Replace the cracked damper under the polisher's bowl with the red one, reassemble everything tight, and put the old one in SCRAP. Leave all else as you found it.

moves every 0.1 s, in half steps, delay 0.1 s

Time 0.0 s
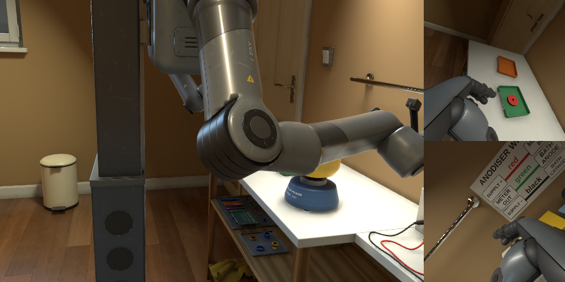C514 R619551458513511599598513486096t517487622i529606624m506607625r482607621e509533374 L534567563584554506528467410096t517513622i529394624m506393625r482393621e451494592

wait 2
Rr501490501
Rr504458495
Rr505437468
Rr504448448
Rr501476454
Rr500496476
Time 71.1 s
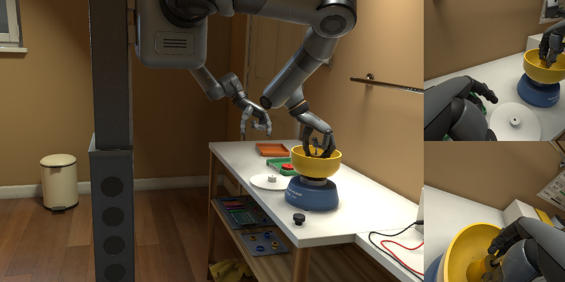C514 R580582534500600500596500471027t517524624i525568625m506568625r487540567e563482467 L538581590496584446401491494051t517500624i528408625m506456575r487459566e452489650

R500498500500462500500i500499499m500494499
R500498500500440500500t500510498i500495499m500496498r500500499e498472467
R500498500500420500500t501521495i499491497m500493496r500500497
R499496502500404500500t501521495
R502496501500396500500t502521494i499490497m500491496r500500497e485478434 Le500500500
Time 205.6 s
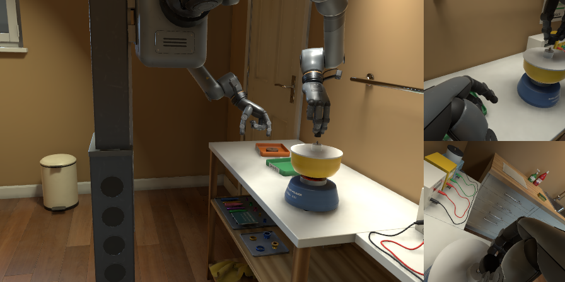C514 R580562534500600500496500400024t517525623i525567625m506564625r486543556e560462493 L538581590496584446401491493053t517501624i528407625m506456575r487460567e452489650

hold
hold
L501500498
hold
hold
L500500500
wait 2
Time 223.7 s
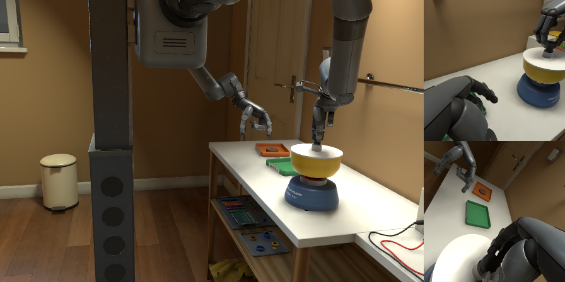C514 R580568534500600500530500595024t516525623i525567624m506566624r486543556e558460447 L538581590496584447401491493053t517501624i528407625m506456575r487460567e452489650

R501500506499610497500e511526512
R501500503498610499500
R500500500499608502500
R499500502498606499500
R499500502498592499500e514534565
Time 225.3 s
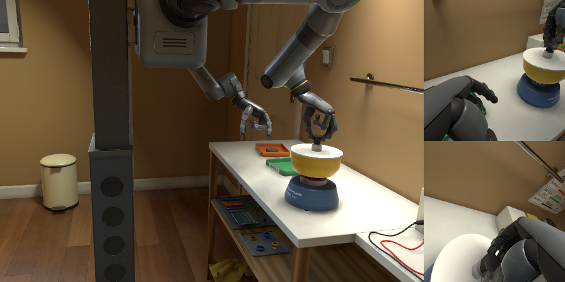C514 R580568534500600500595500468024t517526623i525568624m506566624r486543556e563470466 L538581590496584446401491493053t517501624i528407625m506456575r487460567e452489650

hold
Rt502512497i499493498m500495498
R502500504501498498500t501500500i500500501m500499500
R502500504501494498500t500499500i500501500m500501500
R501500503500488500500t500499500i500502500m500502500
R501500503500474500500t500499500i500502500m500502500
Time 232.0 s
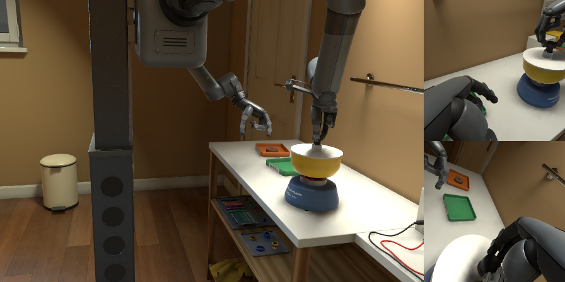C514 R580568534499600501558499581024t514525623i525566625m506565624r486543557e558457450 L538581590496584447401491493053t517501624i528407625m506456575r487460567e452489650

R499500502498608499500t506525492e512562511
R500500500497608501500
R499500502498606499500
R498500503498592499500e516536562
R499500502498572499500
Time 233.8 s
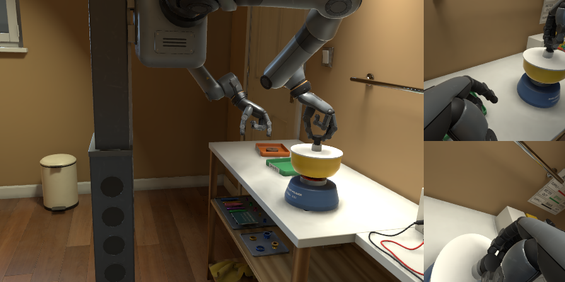C514 R580568534500600499595500468025t517526623i525568625m506566624r486543557e563473464 L538581590496584447401491493053t517501624i528407625m506456575r487460567e452489650

R501500503502498501500t501500500i500501500m500500501
R501500503502496501500t500499500m500501500
R501500503501492498500t500498500i500502500m500502500
R501500503500480500500t500498500i500502500m500502500e498488492
R501500503500466500500t500498500i500503500m500503500
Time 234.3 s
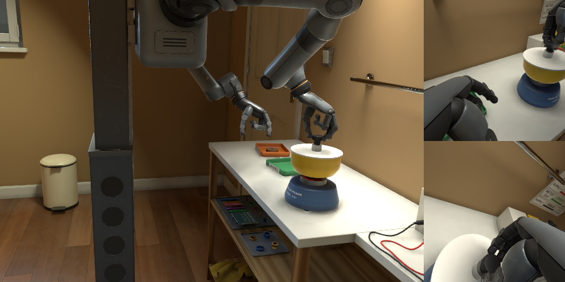C514 R580568534500600500596500471029t516523623i526569625m506567624r486543557e563473464 L538581590496584447401491493053t517501624i528407625m506456575r487460567e452489650

R502500501500448500500t501497500i500503500m500504500
R501500498500426500500m500503500e490470452
R501498498500408500500t500499500m500502500r500499502
R499498497500398500500m500501500r500499505e480466440 L501498498
R499500497502392501500r500498506
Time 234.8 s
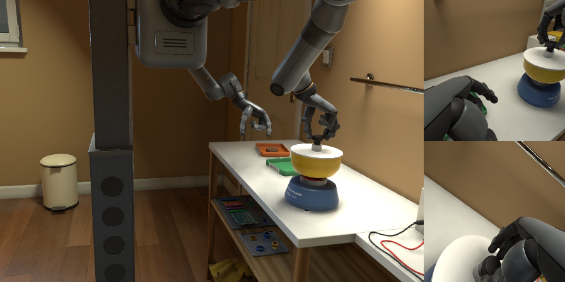C514 R580568534500600499593500537036t517520623i526573625m506572625r487542558e560464451 L538581590496584446401491493053t517501624i528407625m506456575r487460567e452489650

R501500498502390501500r500499505
R501500498500390500500r500499504
R502498501500390500500r500500503
R502498501499390502500r500500503
R501500503499390502500e517508546
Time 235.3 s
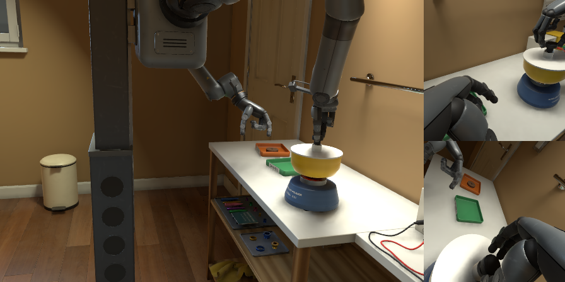C514 R580568534501600500526500597036t517520623i526573625m506573625r487540565e558460447 L538581590496584447401491493053t517501624i528407625m506456575r487460567e452489650

R501500503499392502500
R503500499499390502500
R502498501499390502500
R501498503499390502500e512534581
R501500503499392502500
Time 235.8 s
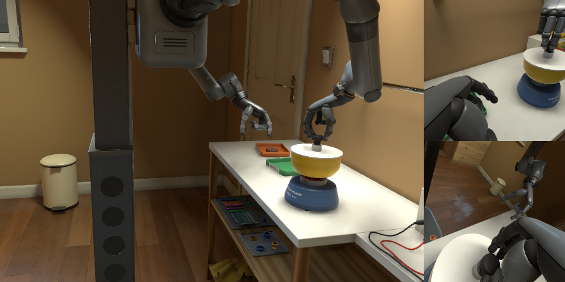C514 R580568534501600500429501571036t517520623i526573625m506573625r487540566e562465463 L538581590496584447401491493053t517501624i528407625m506456575r487460567e452489650

R499500502499390502500e503534587
R498498503500390500500
R499500502498392499500
R499500502498390499500
R498500503498390499500e488496560
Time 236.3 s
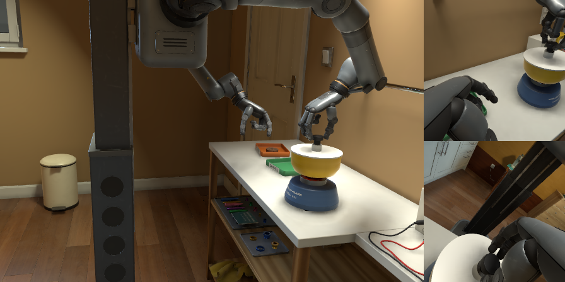C514 R580567534500600501406500466036t517520623i526573625m506573625r487540566e562471489 L538581590496584447401491493053t517501624i528407625m506456575r487460567e452489650

R499500504498390499500
R501500503498390499500
R499498502498398499500
R497498501498416499500
R499498502500442500500
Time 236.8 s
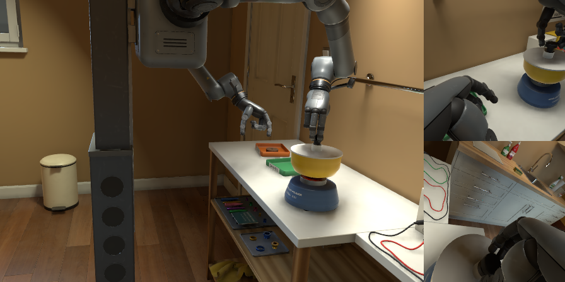C514 R580567534500600500477500403036t517520623i526573625m506573625r487540566e559464498 L538581590496584446401491493053t517501624i528407625m506456575r487460567e452489650

R500500500500474500500
hold
hold
hold
hold
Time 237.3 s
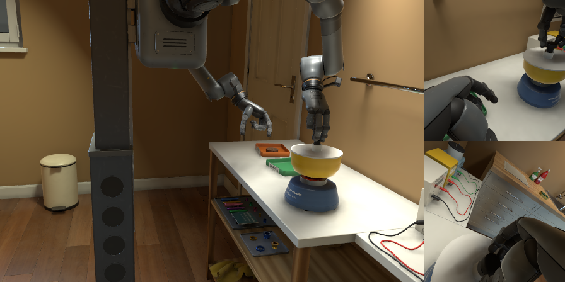C514 R580567534500600500496500400036t517520623i526573625m506573625r487540566e558462499 L538581590496584446401491493053t517501624i528407625m506456575r487460567e452489650

hold
R498498499
hold
hold
hold
Rt500505500i499494500m500495500
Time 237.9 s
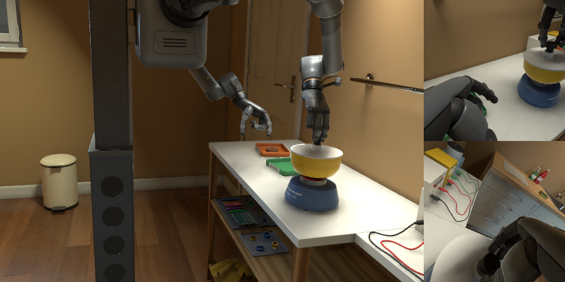C514 R580567534500600500496500400036t517520623i526573625m506573625r487540566e558462499 L538581590496584446401491493053t517501624i528407625m506456575r487460567e452489650

R501502498500502500500
R499502497500506500500i499494500m500495500
R498500499500510500500t500500501i500499499m500495500
R500502500500522500500t500499500m500495500
R500502500500538500500t501501500i500497500m500499500
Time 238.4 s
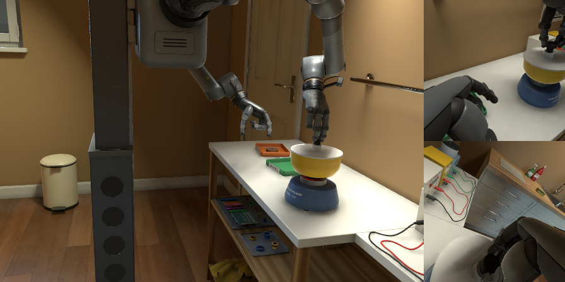C514 R580567534500600500489500401028t516523624i525569625m506567625r487540566e558463498 L538581590496584446401491493053t517501624i528407625m506456575r487460567e452489650

R499502502502560501500t501511498i499492499m500496498r500500499
R502500501502580501500t502521494i499488497m500492496r500500497
R500502500500594500500t502523493i499487496m500490495
R500502500500604500500t503524493i499486496m500489496r500500497
R500500500502608501500r500500497
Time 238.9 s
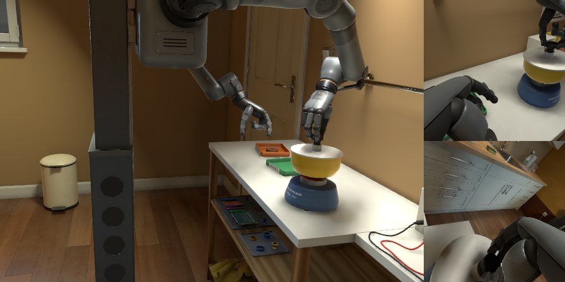C514 R580568534500600499420500440024t516525623i525567625m506565624r487541563e561473491 L538581590496584446401491493053t517501624i528407625m506456575r487460567e452489650

R500500500503610499500m500490496e514512430
R500500500501610498500r500500497
R500500500500610500500
R500500500502610501500r500501497
R500500500503610499500e493480403 Le500500500
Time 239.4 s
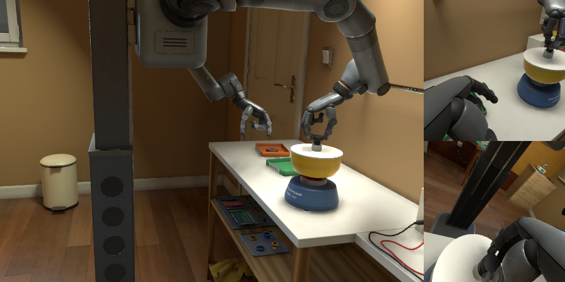C514 R580568534500600499408501539024t516525623i525567625m506565624r487541559e563473468 L538581590496584446401491493053t517501624i528407625m506456575r487460567e452489650

R500500500503610499500
R500500500502610501500r500501498
R502500501502610501500
R499500502501610498500
R499500502501610498500
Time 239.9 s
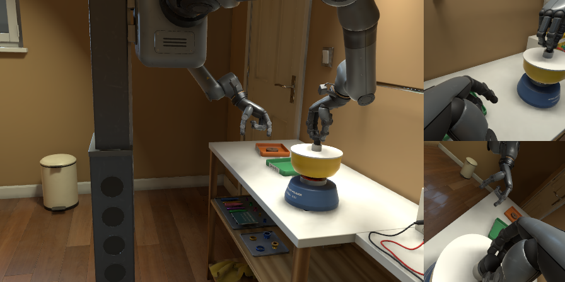C514 R580568534500600499478500598024t516525623i525567625m506565624r486542557e560468450 L538581590496584446401491493053t517501624i528407625m506456575r487460567e452489650

R501500503502610501500
R499498504502608501500t505524492r500501500e503446538 L499500502
R501498506501608498500e507480529
R501500503499610497500e509534511
R500500500498610499500e513558509
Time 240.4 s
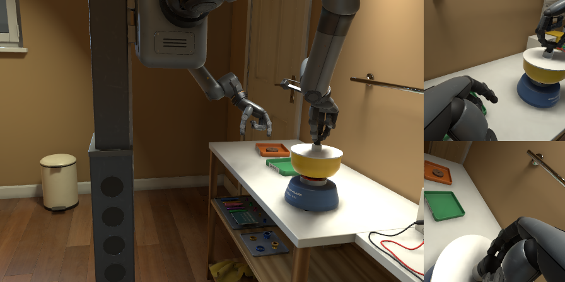C514 R580568534500600501581500559024t515524623i525566625m506565624r486543556e559460451 L538581590496584447401491493053t517501624i528407625m506456575r487460567e452489650

R500500500497608501500
R499500502498606499500e519540564
R498500503498592499500
R497500501498572499500
R497500501498542499500
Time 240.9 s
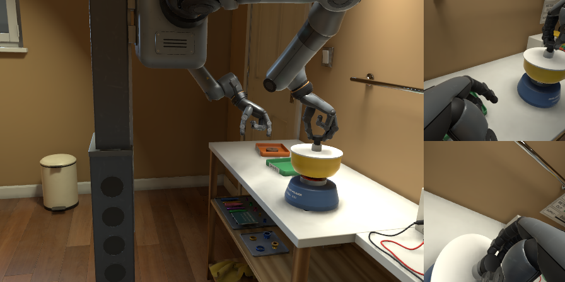C514 R580568534500600501598500479024t516525623i525567625m506565624r486543556e562469461 L538581591496584446401491493053t517501624i528407625m506456575r487460567e452489650

hold
L499500497
hold
Rt502518495i499490497m500493497
Rt501506499i500496499m500498499
R500500500t500499500i500501500m500501500
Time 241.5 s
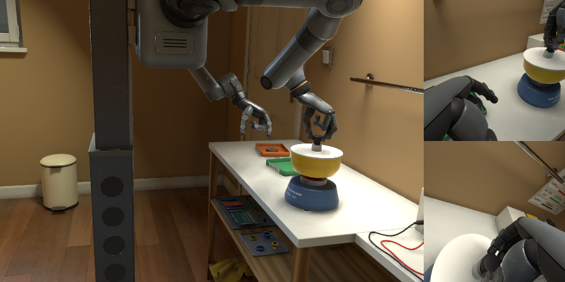C514 R580568534501600500595499468025t517525623i525568625m506566624r486543556e563472464 L538581590496584446401491493053t517501624i528407625m506456575r487460567e452489650

R500500500500494500500t500499500i500501500m500501500
R499500502500486500500t500498500i500501500m500501500
R500500500500474500500t500498500i500502500m500502500e498484489
R502500501500458500500t500495500i500505500m500505500r500499502
R502500501500436500500t500497500m500506500r500499505
R500498500500416500500t500499500i500502499m500504500r500499505e487470445
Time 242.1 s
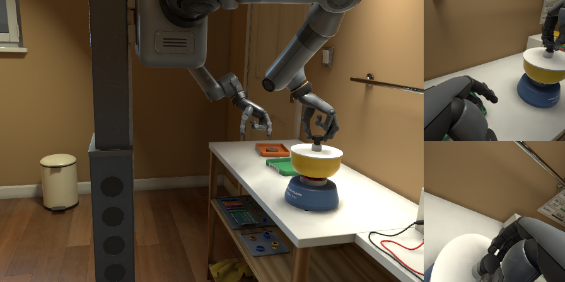C514 R580568534500600500599499488032t517521623i526571625m506569624r486543557e563469461 L538581590496584446401491493053t517501624i528407625m506456575r487460567e452489650

R500498500502402501500r500499505
R500498500502394501500i500499500r500499505e479470442
R501498498500392500500r500499504
R503500499500390500500r500499503
R502500501500390500500
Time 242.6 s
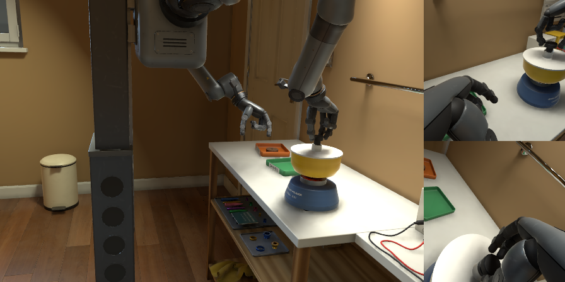C514 R580568534501600499563500578036t517520623i526573625m506573624r487541565e558461446 L538581590496584447401491493053t517501624i528407625m506456575r487460567e452489650

R500500500502390501500
R502498501501392503500
R502498501499392502500e518512548
R502498501500390500500
R500500500499392502500
